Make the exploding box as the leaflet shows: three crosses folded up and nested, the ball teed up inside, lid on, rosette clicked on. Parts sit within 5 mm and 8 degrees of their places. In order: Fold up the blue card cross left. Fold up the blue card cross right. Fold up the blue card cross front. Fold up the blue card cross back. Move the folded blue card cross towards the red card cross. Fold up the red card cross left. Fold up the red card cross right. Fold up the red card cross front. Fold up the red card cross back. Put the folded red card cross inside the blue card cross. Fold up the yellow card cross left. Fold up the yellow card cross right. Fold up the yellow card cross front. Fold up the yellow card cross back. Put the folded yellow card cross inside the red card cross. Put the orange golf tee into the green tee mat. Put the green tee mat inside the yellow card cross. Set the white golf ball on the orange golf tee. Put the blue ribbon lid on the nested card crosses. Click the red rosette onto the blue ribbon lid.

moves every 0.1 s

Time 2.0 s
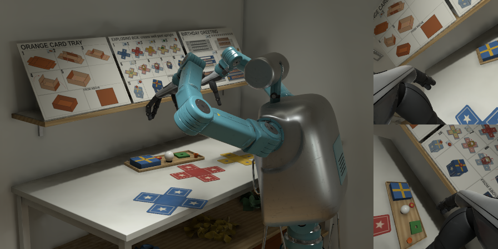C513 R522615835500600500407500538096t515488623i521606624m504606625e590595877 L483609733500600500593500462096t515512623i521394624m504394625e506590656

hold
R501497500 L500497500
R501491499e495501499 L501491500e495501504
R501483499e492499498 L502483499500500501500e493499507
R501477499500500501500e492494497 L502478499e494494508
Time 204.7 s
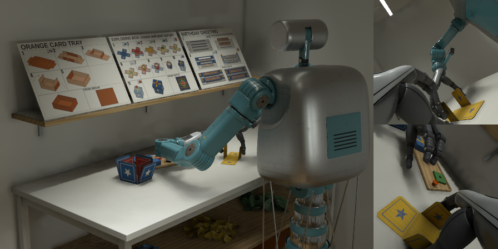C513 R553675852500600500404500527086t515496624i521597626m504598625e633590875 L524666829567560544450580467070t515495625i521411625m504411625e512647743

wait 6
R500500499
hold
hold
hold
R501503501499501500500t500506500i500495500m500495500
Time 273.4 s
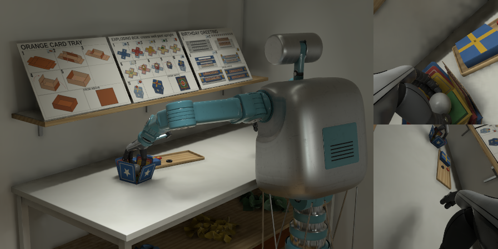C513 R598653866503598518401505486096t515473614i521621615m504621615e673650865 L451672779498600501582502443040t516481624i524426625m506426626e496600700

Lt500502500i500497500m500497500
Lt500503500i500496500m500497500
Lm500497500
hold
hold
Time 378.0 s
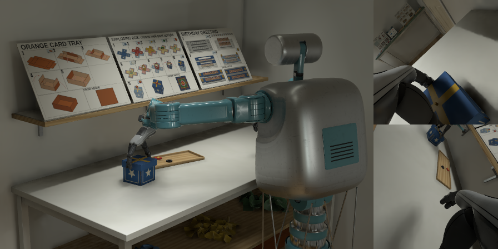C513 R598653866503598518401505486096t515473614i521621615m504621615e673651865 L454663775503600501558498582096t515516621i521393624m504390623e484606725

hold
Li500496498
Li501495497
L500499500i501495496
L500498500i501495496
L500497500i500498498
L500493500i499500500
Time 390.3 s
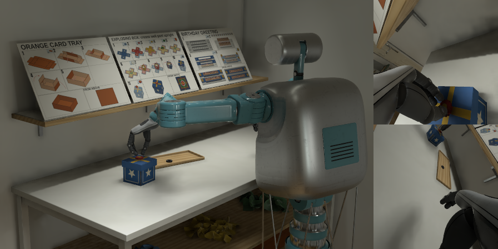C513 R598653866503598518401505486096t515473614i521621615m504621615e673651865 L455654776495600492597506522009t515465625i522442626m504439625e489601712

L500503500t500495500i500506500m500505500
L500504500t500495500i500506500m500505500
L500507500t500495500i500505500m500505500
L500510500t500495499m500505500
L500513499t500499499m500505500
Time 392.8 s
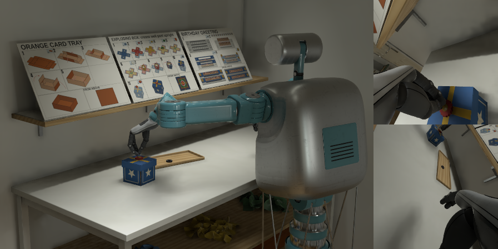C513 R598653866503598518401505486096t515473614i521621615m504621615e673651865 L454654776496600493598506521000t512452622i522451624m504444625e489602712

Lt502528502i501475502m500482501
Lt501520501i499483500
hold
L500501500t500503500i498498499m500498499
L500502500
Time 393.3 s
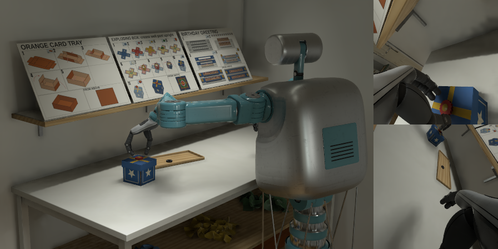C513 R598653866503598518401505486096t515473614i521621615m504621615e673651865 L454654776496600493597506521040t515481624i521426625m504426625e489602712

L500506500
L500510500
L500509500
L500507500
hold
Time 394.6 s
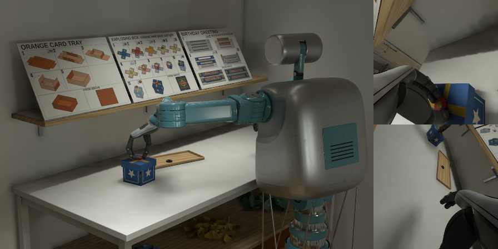C513 R598653866503598518401505486096t515473614i521621615m504621615e673651865 L454658776496600493597506521023t515472624i521433625m504433625e489602712

Lt500494498i500504499m500502499
Lt500496499
Lt500496499i500504499m500502500
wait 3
L500499500
L500498500
L500497500
L500496500
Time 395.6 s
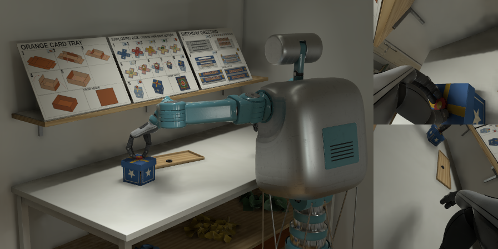C513 R598653866503598518401505486096t515473614i521621615m504621615e673651865 L454657776496600493597506521022t515471624i521434625m504434625e489602712

hold
Lt500495499m500502499
Lt500496499
hold
hold
L500502501
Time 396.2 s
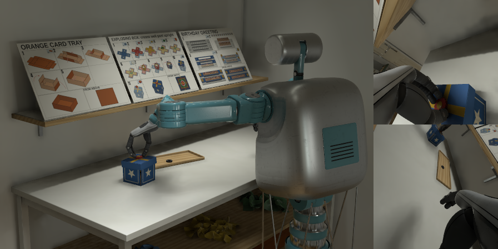C513 R598653866503598518401505486096t515473614i521621615m504621615e673651865 L454656776496600493597506521021t515471623i521435625m504435625e489602712

L500504501500500499500
L499505501
L500505500
hold
Lt501497500
hold
Lm500500501
Lt500498499
L500503500t500499500i500501500m500501500
L500501500t500501500i500499500m500499500
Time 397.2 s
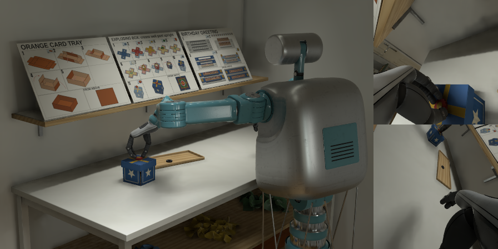C513 R598653866503598518401505486096t515473614i521621615m504621615e673651865 L454657776496600493597506522017t515469623i521437624m504435624e489602712

Lt500502500i500498500
L500500500t500502500i500497500m500497500
L500493499t500503500i500497500m500497500
L500484497t500507500i500494500m500494500
L500476489t500511501i500491501m500492501
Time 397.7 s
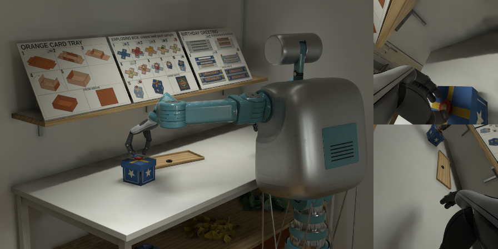C513 R598653866503598518401505486096t515473614i521621615m504621615e673651865 L454653775496600493598505521029t515474623i521431624m504430624e489602712

L499472478i500492501m500493501
L499474470t500506501i500494501m500495501
L499478467t500503500e518511472
L499482470e517513477
L499486475500500500500e515511482
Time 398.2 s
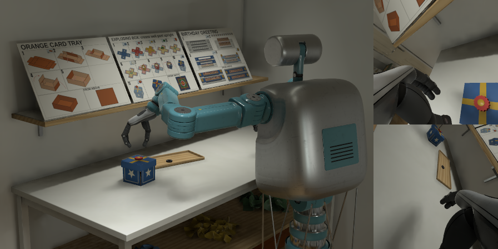C513 R598653866503598518401505486096t515473614i521621615m504621615e672652866 L453640760496600493598505521044t515482624i521424625m504424625e496606699

L500489481e511507486
L500492486e507505492
L499496493
hold
hold
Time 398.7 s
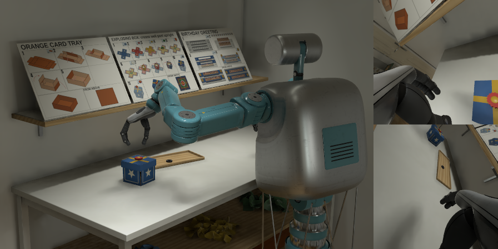C513 R598653866503598518401505486096t515473614i521621615m504621615e673651865 L453637755496600493598505521044t515483624i521424626m504424625e500608695

hold
hold
hold
hold
hold
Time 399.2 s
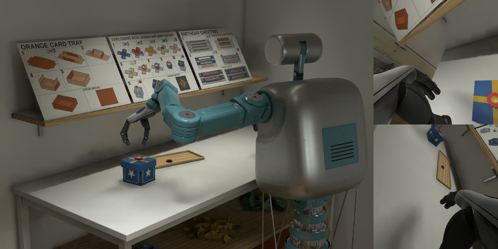C513 R598653866503598518401505486096t515473614i521621615m504621615e673651865 L453637755496600493598505521044t515483624i521424626m504424625e500608695

hold
hold
hold
hold
hold
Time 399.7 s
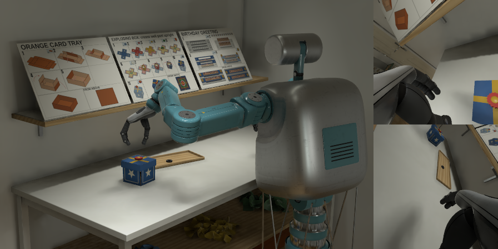C513 R598653866503598518401505486096t515473614i521621615m504621615e673651865 L453637755496600493598505521044t515483624i521424626m504424625e500608695

done
